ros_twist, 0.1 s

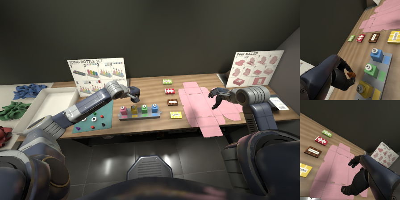R 410 -402 217, 0 0 -100, 97 -26 0, 68, tips 15 5 125, 24 88 125, 6 89 125, -10 41 66, -21 39 60. L 505 59 150, 0 0 -100, -83 56 0, 6, tips 15 -32 124, 16 -60 125, 7 -46 63, -10 -42 56, -22 -42 51. Base. Camera 105 -6 711, 57 -4 -82, -7 -100 0

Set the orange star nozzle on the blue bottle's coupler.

right_twist: {linear: {x: 0.001, y: -0.004, z: -0.001}, angular: {x: 0.00, y: 0.00, z: 0.00}}
right_gripper: {position: 0.068}
right_thumb: {thumb_x: 0.000, thumb_y: 0.000, thumb_z: 0.000}
right_index: {index_x: 0.000, index_y: 0.000, index_z: 0.000}
right_middle: {middle_x: 0.000, middle_y: 0.000, middle_z: 0.000}
right_ring: {ring_x: 0.000, ring_y: 0.000, ring_z: 0.000}
right_little: {little_x: 0.000, little_y: 0.000, little_z: 0.000}
left_twist: {linear: {x: -0.046, y: -0.219, z: 0.009}, angular: {x: 0.00, y: 0.00, z: 0.00}}
left_gripper: {position: 0.000}
left_thumb: {thumb_x: 0.000, thumb_y: 0.000, thumb_z: 0.000}
left_index: {index_x: 0.000, index_y: 0.000, index_z: 0.000}
left_middle: {middle_x: 0.000, middle_y: 0.000, middle_z: 0.000}
left_ring: {ring_x: 0.000, ring_y: 0.000, ring_z: 0.000}
left_little: {little_x: 0.000, little_y: 0.000, little_z: 0.000}
cmd_vel: {linear: {x: 0.000, y: 0.000}, angular: {z: 0.00}}
